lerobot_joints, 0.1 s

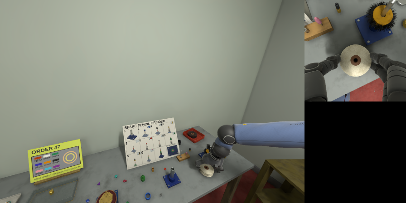R joints 107 39 -123 120 -58 -17 -114, 730 -175 38, 32 6 -95, 18 -98 0, 78, tips 0 -50 176, 15 50 178, -15 50 178. Torso joints 645. Base. Camera 146 22 701, 89 28 -35, 30 -95 -1
{"j1.pos": 107.0, "j2.pos": 39.1, "j3.pos": -122.5, "j4.pos": 119.9, "j5.pos": -57.5, "j6.pos": -16.8, "j7.pos": -114.3, "grip.pos": 51, "thumb_x.pos": 0.0, "thumb_y.pos": -50.5, "thumb_z.pos": 176.4, "index_x.pos": 15.2, "index_y.pos": 49.8, "index_z.pos": 177.9, "middle_x.pos": -15.2, "middle_y.pos": 50.2, "middle_z.pos": 177.6, "t1.pos": 644.9, "forward.pos": 0.0, "left.pos": 0.0, "turn_left.pos": 0.0}

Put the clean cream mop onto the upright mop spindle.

{"j1.pos": 109.9, "j2.pos": 39.5, "j3.pos": -121.3, "j4.pos": 120.8, "j5.pos": -59.6, "j6.pos": -13.8, "j7.pos": -113.0, "grip.pos": 42, "thumb_x.pos": 0.0, "thumb_y.pos": -29.3, "thumb_z.pos": 173.4, "index_x.pos": 15.2, "index_y.pos": 31.9, "index_z.pos": 176.0, "middle_x.pos": -15.2, "middle_y.pos": 31.4, "middle_z.pos": 175.6, "t1.pos": 645.0, "forward.pos": 0.0, "left.pos": 0.0, "turn_left.pos": 0.0}
